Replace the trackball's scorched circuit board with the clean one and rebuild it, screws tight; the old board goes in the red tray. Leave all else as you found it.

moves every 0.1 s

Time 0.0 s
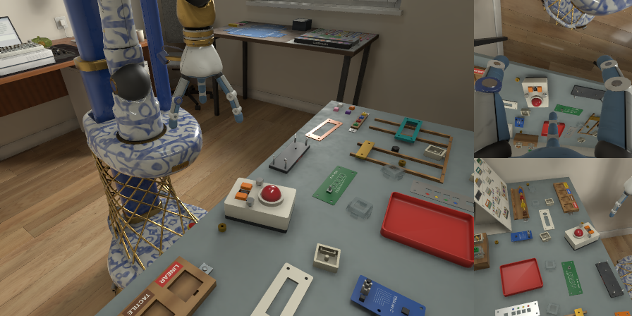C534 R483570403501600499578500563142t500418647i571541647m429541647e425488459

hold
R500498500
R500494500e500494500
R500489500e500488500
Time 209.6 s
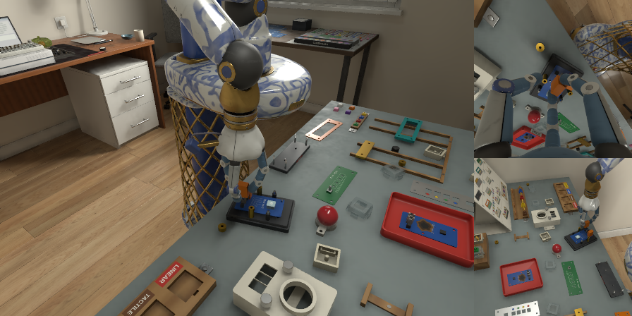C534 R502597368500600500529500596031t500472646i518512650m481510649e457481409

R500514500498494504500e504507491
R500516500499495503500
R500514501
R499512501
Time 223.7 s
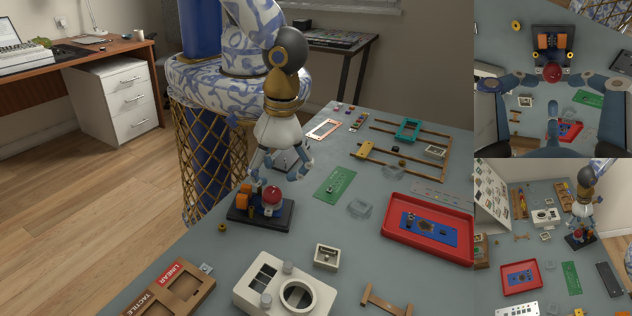C534 R519592370498600499574502567050t500467634i529516634m471516634e471474404

Rt500480512i518511513m482511513
Rt500462514i530518514m470517514
Rt500462508i534520507m465520507
Rt500471501i525515501m474515501
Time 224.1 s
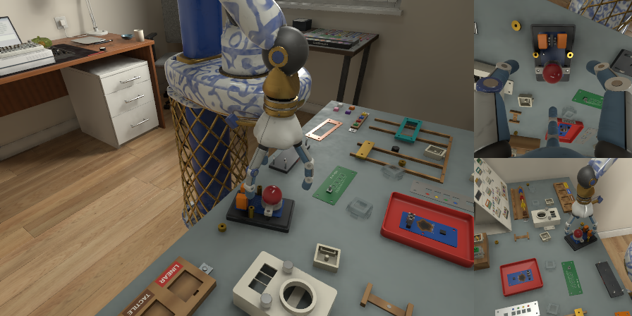C534 R519592370498600499574502567128t500428649i562536648m438536648e471474404

Rt500486498m486508498
Ri505503499
Rt500498499
R500500498t500505500i498498500m502499500
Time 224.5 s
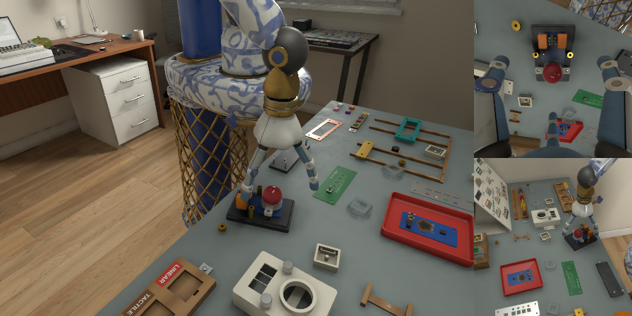C534 R519592370498600499574502567142t500419647i571541647m429541647e471474404

R500500489500502500500t500511500i493496500m507496500
R501500477500504500500t500511500i490494500m510494500
R501501462500506500500t500504500i498499500m503498500
R502501452500508500500t500502501i495497502m505497502
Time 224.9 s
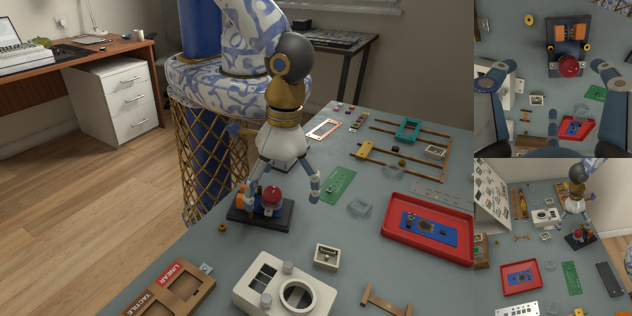C534 R520592359498600500578501562129t500429647i563537647m437536647e472478401

R502501446500509499500t500496499i499499499m501500499e506525480
R502501445499509499500t500500499m502499499e509528479
R502502445499509500500t500502499i499499499m501500499e513528479
R503501444499509500500t500504501i497498501m503498501e518528479
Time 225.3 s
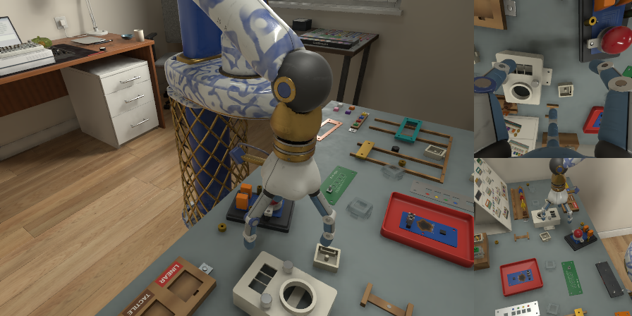C534 R521593336500600501586500551124t500430647i561535647m439535647e476490392

R503501446499509500500t500511502i487493502m513493502e521529480
R502502449499508500500t500501500i498499500m501499500
R501505461498506500500t500506500i492496500m508495500
R501507474498504501500t500495498i506504498m494503498
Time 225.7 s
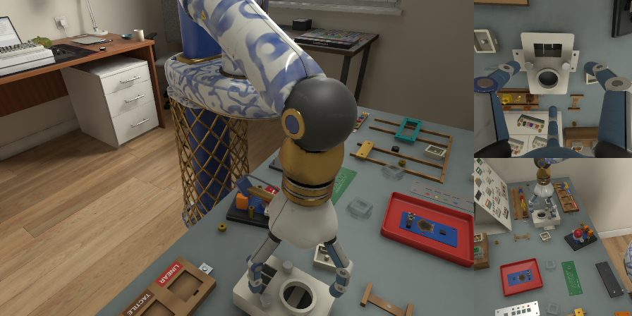C534 R521595317500600501591499542108t500436647i553531648m447531648e485502384

R501504487t500496499i506503499
hold
R500500500
hold
